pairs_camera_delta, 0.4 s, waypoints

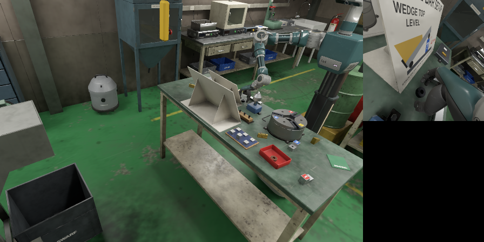R 468 -164 1630, -5 81 58, -66 -46 59, 49, tips 15 15 124, 24 79 125, 6 78 125, -10 41 65, -21 39 60. Base. Camera 1618, 6 -82 -58

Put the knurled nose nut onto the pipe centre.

position x=-1 y=+2 z=+2 rotation rx=+0.0 ry=+0.0 rz=+0.1 grip=-2 thumb thumb_x=+0 thumb_y=+1 thumb_z=+0 index index_x=+0 index_y=+0 index_z=+0 middle middle_x=+0 middle_y=+1 middle_z=+0 ring ring_x=+0 ring_y=+0 ring_z=+1 little little_x=-1 little_y=+0 little_z=+0 | base forward=+0 left=+0 turn_left=+0.0
